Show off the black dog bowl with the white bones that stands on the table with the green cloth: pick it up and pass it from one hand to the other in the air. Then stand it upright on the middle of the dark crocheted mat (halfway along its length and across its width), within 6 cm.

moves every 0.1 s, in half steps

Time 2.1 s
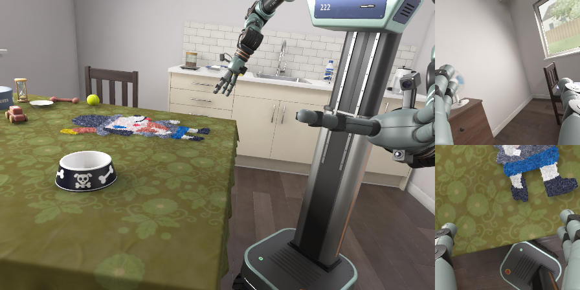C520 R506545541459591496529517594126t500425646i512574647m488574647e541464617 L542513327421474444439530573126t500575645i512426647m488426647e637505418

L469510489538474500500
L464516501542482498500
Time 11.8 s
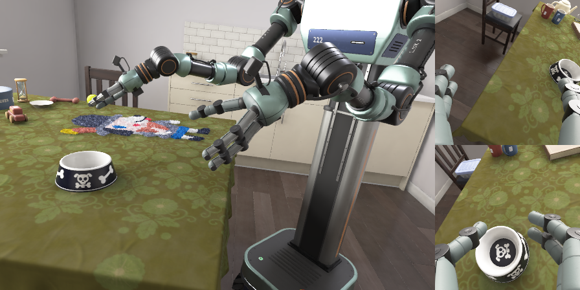C520 R414549454422556473480519596051t500465646i512534647m488534647e523522519 L497536365416552486472481594126t500575645i512426647m488426647e606524424

R502540500e498540496 L502540502e498540496
R502540500e498538496 L502538502e498538496
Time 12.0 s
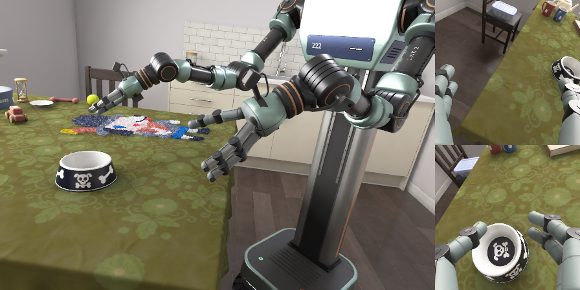C520 R414555454422556473480519596051t500465646i512534647m488534647e523526519 L497541365416552486472481594126t500575645i512426647m488426647e606528424

R502540502e498538496 L502540502e498538496
R502536502e498538496 L502538502e498536496
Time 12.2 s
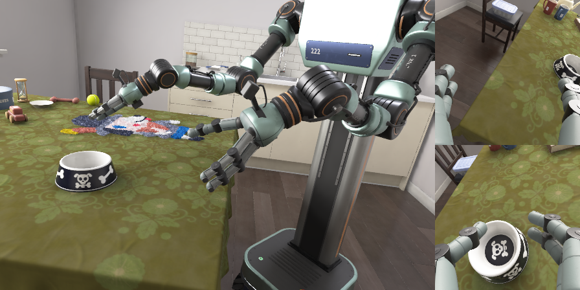C520 R414560454422556473480519596051t500465646i512534647m488534647e523531519 L497546365416552486472481594126t500575645i512426647m488426647e606533424

R502534502e498538496 L502536502e498538496
R502538502e498540496 L502538502e498540496
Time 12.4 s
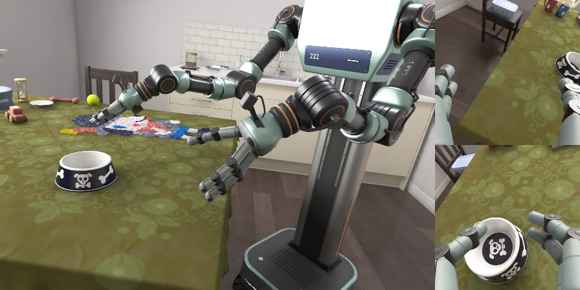C520 R414564454422556473480519596051t500465646i512534647m488534647e523535519 L497550365416552486472481594126t500575645i512426647m488426647e606537424

R502538500e498538496 L502538500e498538496
R502538500e498538496 L502538500e498538496
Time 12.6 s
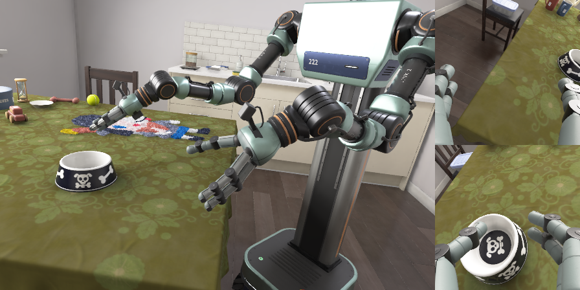C520 R414568454422556473480519596051t500465646i512534647m488534647e523540519 L497555365416552486472481594126t500575645i512426647m488426647e606542424

R502534502e498538496 L502534502e496538496
R502526502e498538496 L502526502e496538496
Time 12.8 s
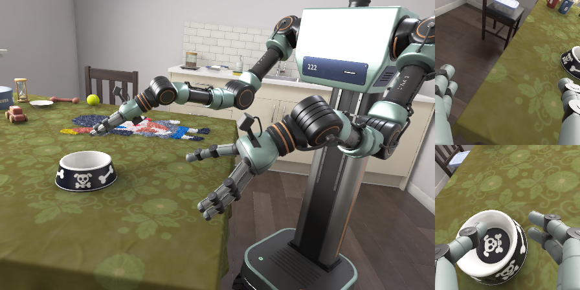C520 R414572454422556473480519596051t500465646i512534647m488534647e523544519 L497559365416552486472481594126t500575645i512426647m488426647e606546424

R502514502e498524496 L502514502e496522496
hold
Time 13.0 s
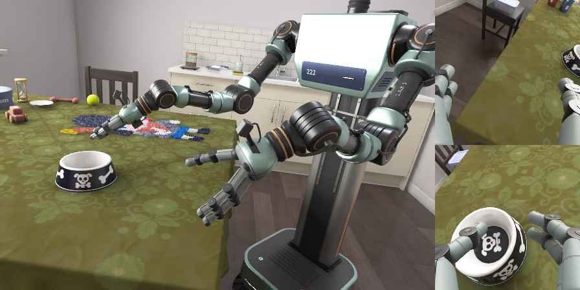C520 R414574454422556473480519596051t500465646i512534647m488534647e522548519 L497561365416552486472481594126t500575645i512426647m488426647e606550424

hold
hold
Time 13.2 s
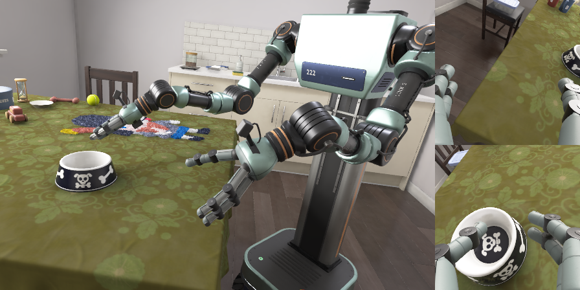C520 R414574454422556473480519596051t500465646i512534647m488534647e522547519 L497561365416552486472481594126t500575645i512426647m488426647e606549424

hold
hold
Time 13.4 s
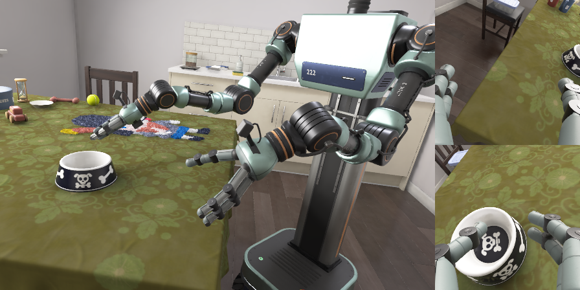C520 R414574454422556473480519596051t500465646i512534647m488534647e522547519 L497561365416552486472481594126t500575645i512426647m488426647e606549424

R498518500
R494538499t500504500i500496500m500496500
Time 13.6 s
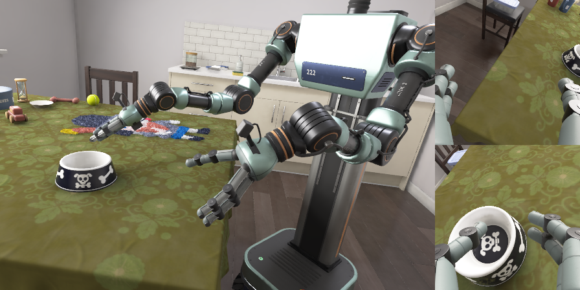C520 R413577454422556473480520596051t500465646i512534647m488534647e522547519 L497561365416552486472481594126t500575645i512426647m488426647e606549424

R490556497t500505500i500495500m500495500
R490560497502500502500t500505500i500495500m500495500
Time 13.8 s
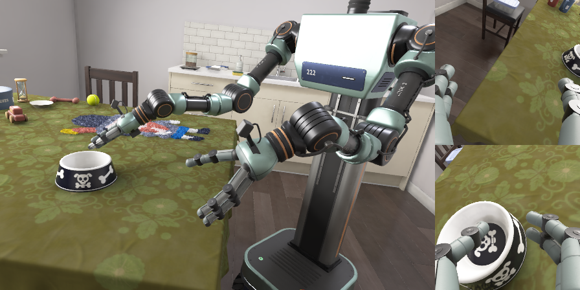C520 R412582454422556473480519596047t500468646i512532647m488532647e521546518 L497561365416552486472481594126t500575645i512426647m488426647e606549424

R492558499t500505500i500495500m500495500
R494548501t500505500i500494500m500494500
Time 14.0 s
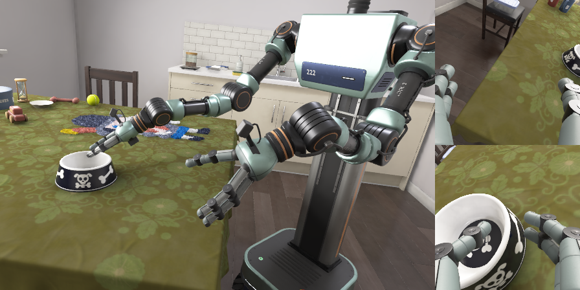C520 R410590453422556473480518596040t500471646i512528647m488528647e520544516 L497561365416552486472481594126t500575645i512426647m488426647e606549424

R498538500t500505500
R500528500t500505500i500494500m500494500
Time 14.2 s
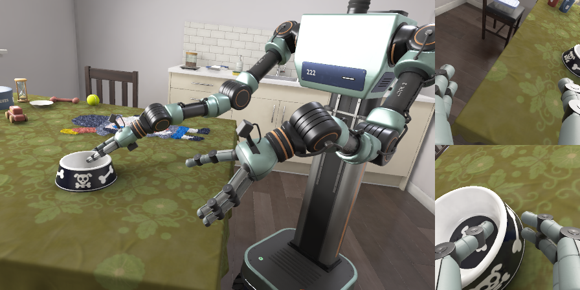C520 R410594453422556473480518596034t500474646i512525647m488525647e519543515 L497561365416552486472481594126t500575645i512426647m488426647e606550424

R502514502t500505500i500494500m500494500
R502502502t500505500i500494500m500499500
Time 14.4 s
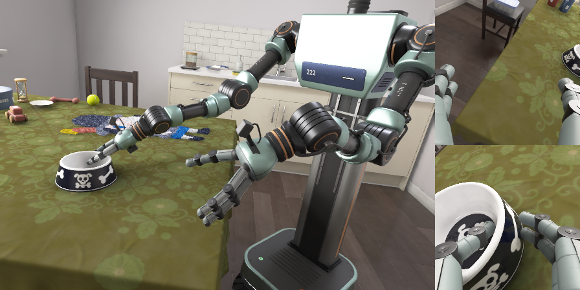C520 R410595453422556473480518596028t500477646i512521647m488524647e518542515 L497561365416552486472481594126t500575645i512426647m488426647e606549424

Rt500505500i500494500
Rt500505500i500494500
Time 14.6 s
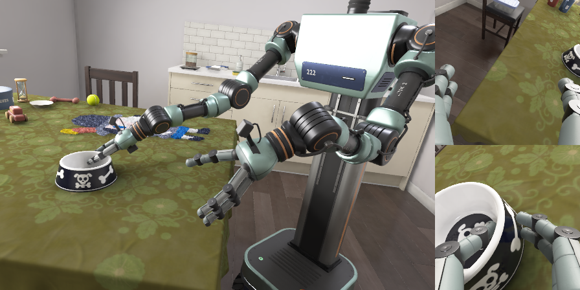C520 R410595453422556473480518596025t500479646i512519647m488524647e518542514 L497561365416552486472481594126t500575645i512426647m488426647e606549424

Rt500505500i500494500
Rt500505500i500494500
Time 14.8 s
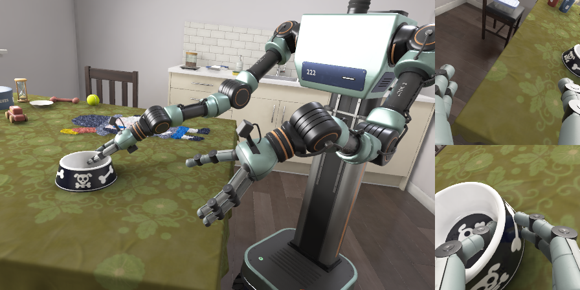C520 R410595453422556473480518596021t500482646i512516647m488525647e518542514 L497561365416552486472481594126t500575645i512426647m488426647e606549424

Rt500503500i500499500
Rt500508497i500493497m500491498
Rt500516492i500486494m500484495
Rt500523488i500481491m500479493
Rt500522489
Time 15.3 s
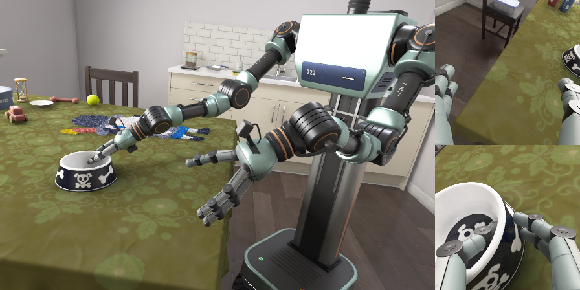C520 R410595453422556474481518596017t500484645i512514646m488523647e518542514 L497561365416552486472481594126t500575645i512426647m488426647e606549424

Ri500482492
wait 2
R504488502 Lt500492500i500509500m500509500
R504476502 Lt500488500i500512500m500512500
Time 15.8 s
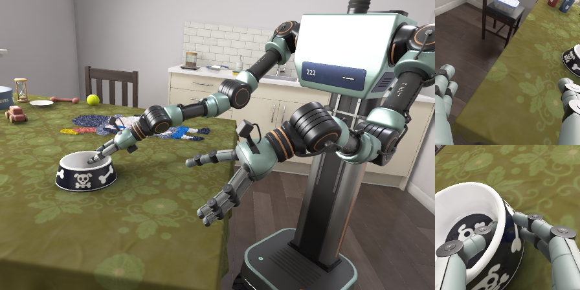C520 R410595453422557474481518596017t500484645i512514646m488523647e518542514 L497561365416552486472481594126t500574646i512428647m488428647e606550424

R504456498498496500500 Lt500489500i500511500m500511500
R507440493498490502500 Lt500491499i500511499m500511499
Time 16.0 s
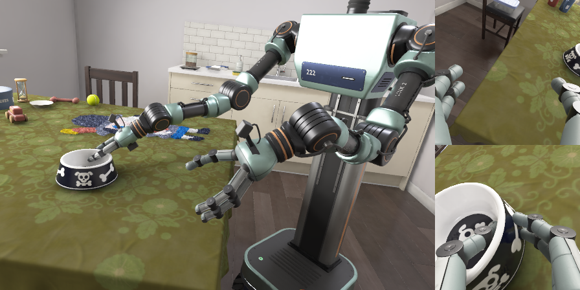C520 R410593453422557474480518596017t500484645i512514646m488524647e519543515 L497561365416552486472481594113t500566646i512436647m488436647e606550424

R522432482498484502500 Lt500493500i500511500m500511500
R537430468498478500500 L502498502t500494500i500511500m500511500
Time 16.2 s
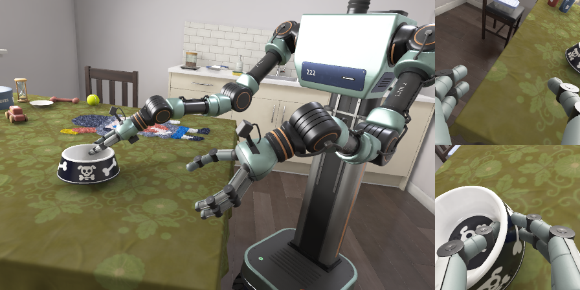C520 R411587452423557470476518595013t500486644i512512646m488521646e521546517 L497561365416552486472481594102t500561646i512442647m488442647e606550424

R554440451498474500500 Lt500494500i500512500m500512500
R566456436498470500500 Lt500493500i500512500m500512500
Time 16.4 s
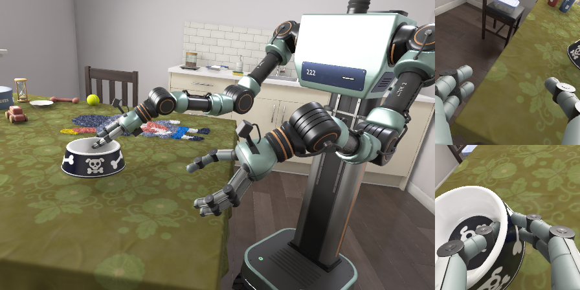C520 R417578446427556461465518592013t500486644i512512646m488521646e523548518 L497561365416552486472481594090t500557646i512450647m488450647e606550424

R572474429500466500500 Lt500493500i500512500m500512500
R573482427498464502500 Lt500492500i500512500m500512500
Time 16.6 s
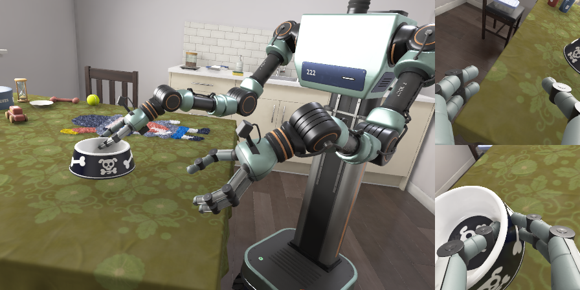C520 R425576438432556453455518587013t500486644i512512645m488521646e526549516 L497561365416552486472481594078t500552646i512457647m488457647e606549424

R575488427498464502500 Lt500491500i500505500m500505500
R575486427498464500500 Lt500491500i500505500m500505500
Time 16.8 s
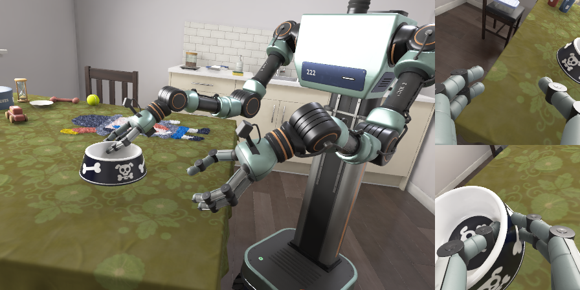C520 R433575430439556444443517580013t500486644i512512645m488521646e530550514 L497561365416552486472481594068t500548646i512463647m488463647e606549424

R573486427500466500500 Lt500491500i500503500m500503500
R575488427500466500500 Lt500490500
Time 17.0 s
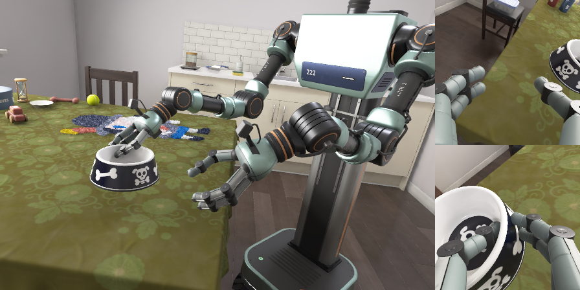C520 R441574421446556437433517572013t500486644i512512645m488521646e532550511 L497561365416552486472481594061t500542646i512464647m488464647e606549424

R573496427498466500500 Lt500495499i500505499m500505499
R572506429498468498500 Lt500498500i500501500m500501500
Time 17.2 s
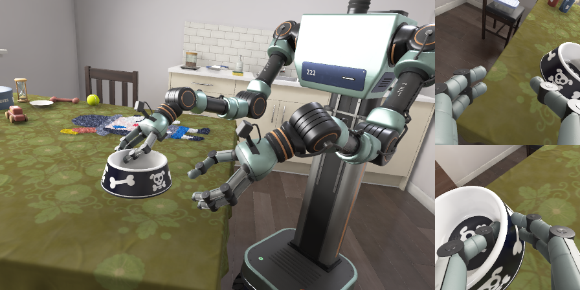C520 R447573415452556433427517566013t500486644i512512645m488521646e534549508 L497561365416552486472481594056t500538646i512465647m488465647e606549424

R561530440500472498500 Lt500496499i500503499m500503499
R546550457500478500500 Lt500498500i500499500m500499500
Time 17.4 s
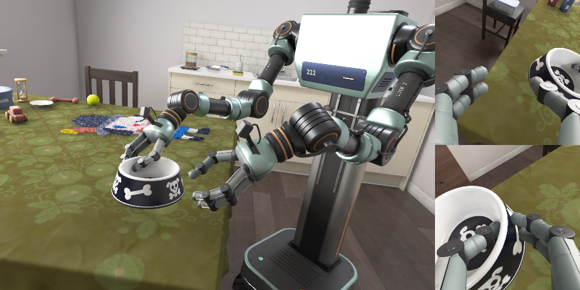C520 R456576406462556427419517556013t500486644i512512646m488521646e535548505 L497561365416552486472481594053t500537645i512467646m488467646e606549424

R528556477498484500500 L500500502
R509542493498492498500 L500500504500502500500
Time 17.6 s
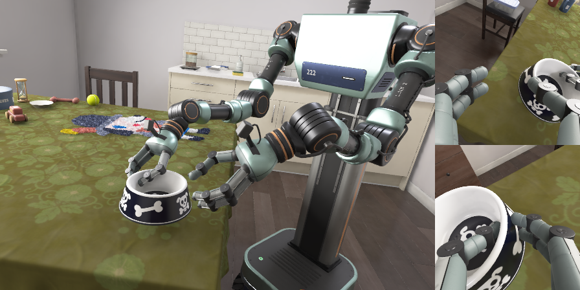C520 R459582403466556425416517551013t500486644i512512645m488521646e535547504 L497561365416552486472481594050t500535645i512467646m488467646e606549424

R502522502 L500498504
R502506504
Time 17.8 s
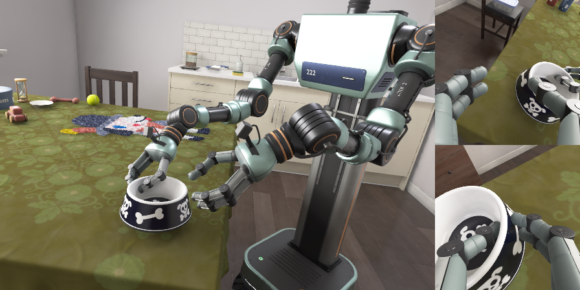C520 R459586402467556424415517549013t500486644i512512645m488521646e534546504 L497561365416552486473481594051t500535645i512467646m488467646e606549424

hold
hold
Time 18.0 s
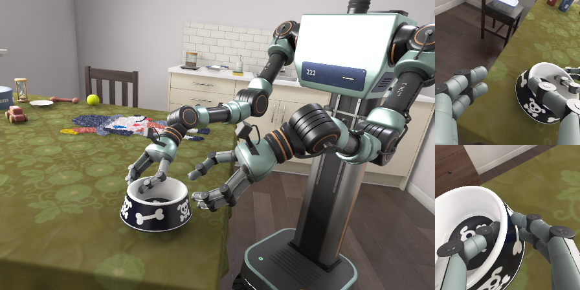C520 R459587403467556424415517549013t500486644i512512645m488521646e534546504 L497561365416552486473481594051t500535645i512467646m488467646e606549424

hold
hold
L500496504
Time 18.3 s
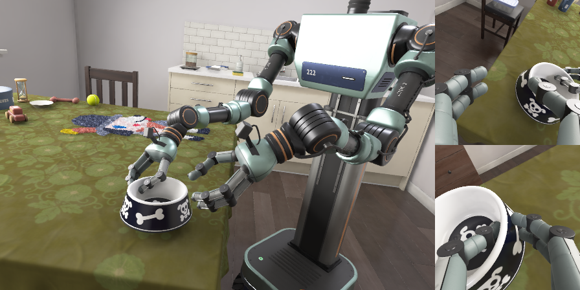C520 R459587403467556424415517549013t500486644i512512645m488521646e534546504 L497561365416552486473481594051t500535645i512467646m488467646e606549424

L498496504
hold
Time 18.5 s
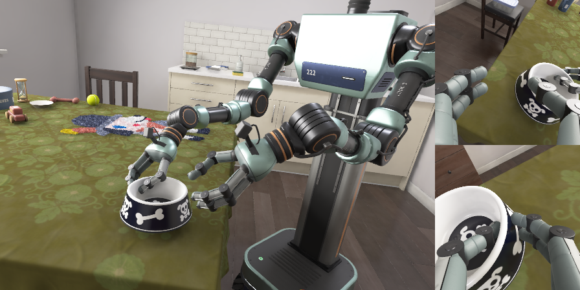C520 R459587403467556424415517549013t500486644i512512645m488521646e534546504 L497561365416552486473481594051t500535645i512467646m488467646e605549424

hold
hold
R502516500502498500500
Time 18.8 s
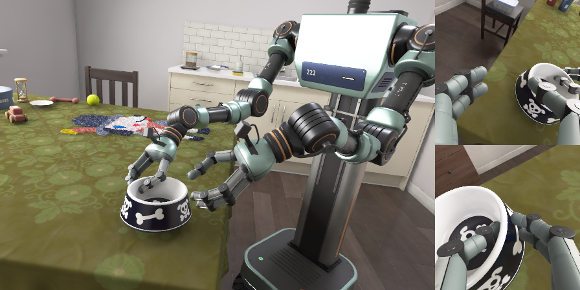C520 R459587403467556424415517549013t500486644i512512645m488521646e534546504 L497561365416552486473481594051t500535645i512467646m488467646e605549424

R500532500
R500534502502500498500 L502498502
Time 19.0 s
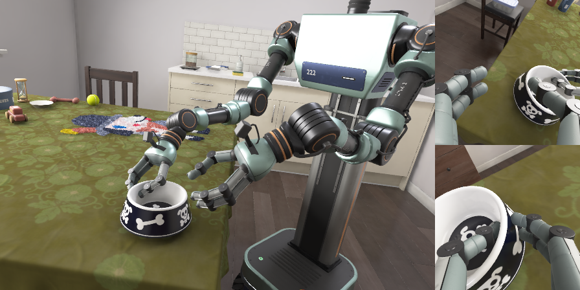C520 R459590402468557424414516549013t500486644i512512645m488521646e533545504 L497561365416552486473481594051t500535645i512467646m488467646e605549424

R500522502i500485494
R502510502
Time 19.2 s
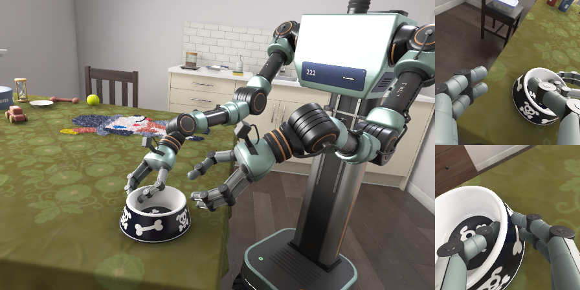C520 R459593402468558425414517549013t500486644i512512645m488521646e532544503 L497561365416552486473481594051t500535645i512467646m488467646e605549424

R504504504
hold
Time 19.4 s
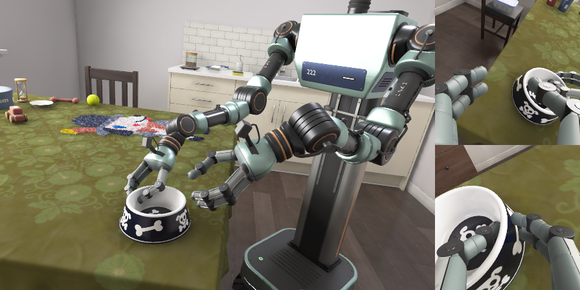C520 R459593402468557425414517549013t500486644i512512646m488521646e532544503 L497561365416552486473481594051t500535645i512467646m488467646e605549424

hold
R502504504502500500500t500516493i500489496m500487496
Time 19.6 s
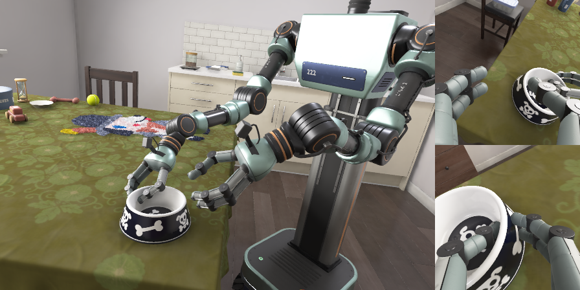C520 R459593402468557425414516549013t500486644i512512646m488521646e532544503 L497561365416552486473481594051t500535645i512467646m488467646e605549424

Rt500506498i500496499m500496499
Rt500499500i500501500m500501500
Rt500498500i500502500m500502500
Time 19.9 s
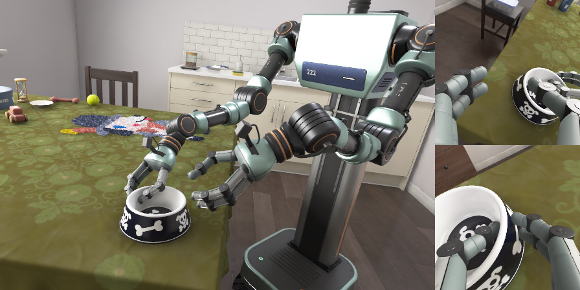C520 R459593402467557425414516549015t500484645i512512646m488522646e532544503 L497561365416552486473481594051t500535645i512467646m488467646e605549424

Rt500497500i500503500m500503500
Rt500497500i500504500m500504500
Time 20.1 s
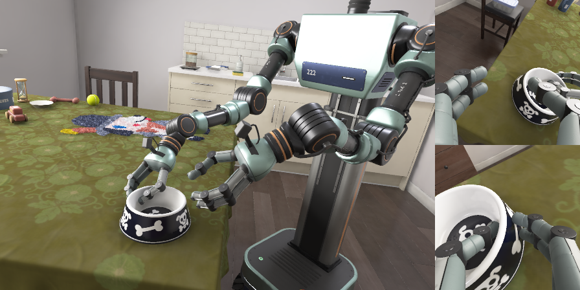C520 R459594402468558425414516549019t500482645i512514646m488523646e532544503 L497561365416552486473481594051t500535645i512467646m488467646e605549424

Rt500493500i500510500m500506500
Rt500493500
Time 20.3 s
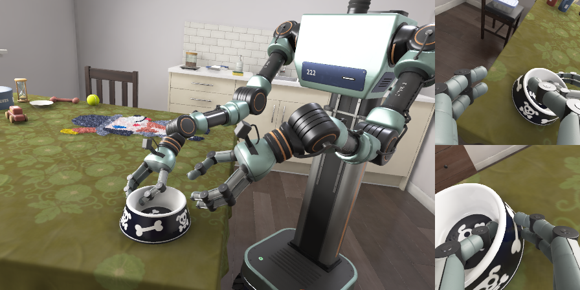C520 R459594402468558425414516549024t500480645i512517646m488526646e532544503 L497561365416552486473481594051t500535645i512467646m488467646e605549424

Rt500495500m500501500
Rm500497500
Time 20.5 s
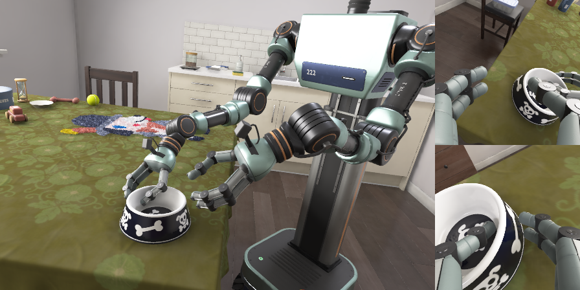C520 R459594402468558425414516549032t500476645i512522646m488528646e532544503 L497561365416552486473481594051t500535645i512467646m488467646e605549424

R502494502t500494500i500506500m500501500
R504474502t500490500i500510500m500507500
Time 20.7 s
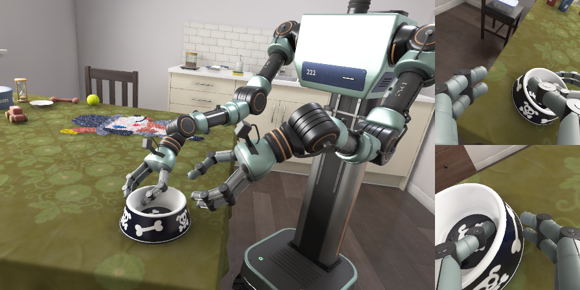C520 R459594403468558425414516549034t500474645i512525646m488526646e532545503 L497561365416552486473481594051t500535645i512467646m488467646e605549424

R507450505
R507424513
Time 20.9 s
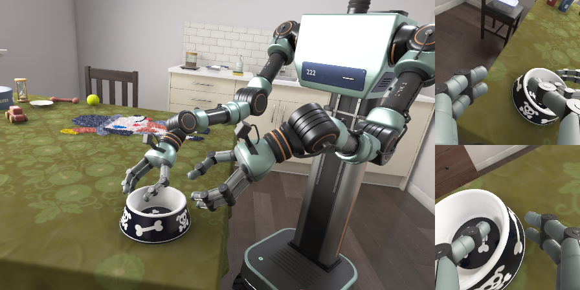C520 R459589403468558425414516549047t500467645i512531646m488532646e534546504 L497561365416552486473481594051t500535645i512467646m488467646e605549424

R508406519 L501498506
R506400524498500498500 L488508519
